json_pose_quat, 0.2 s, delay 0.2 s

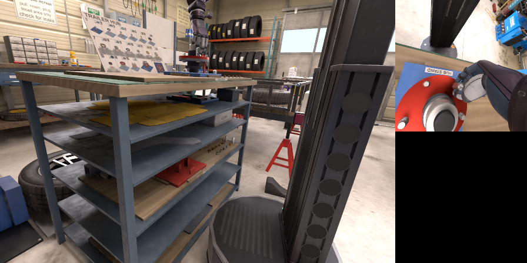R 402 -123 979, 27 -27 -93, -65 66 -38, 16, tips 13 26 104, 20 53 105, 5 55 105, -8 33 51, -17 33 46. Base. Camera 131 707 891, 28 -91 -30, -95 -31 5
{"arm": {"position": [0.402, -0.123, 0.979], "rotation": [0.074, -0.372, 0.908, -0.178], "gripper": 0.016, "thumb": [0.013, 0.026, 0.104], "index": [0.020, 0.053, 0.105], "middle": [0.005, 0.055, 0.105], "ring": [-0.008, 0.033, 0.051], "little": [-0.017, 0.033, 0.046]}, "base": [0.000, 0.000, 0.000]}

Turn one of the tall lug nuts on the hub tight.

{"arm": {"position": [0.403, -0.122, 0.980], "rotation": [-0.015, 0.078, 0.978, -0.191], "gripper": 0.001, "thumb": [0.013, 0.031, 0.103], "index": [0.020, 0.050, 0.104], "middle": [0.005, 0.051, 0.104], "ring": [-0.008, 0.034, 0.048], "little": [-0.018, 0.034, 0.043]}}
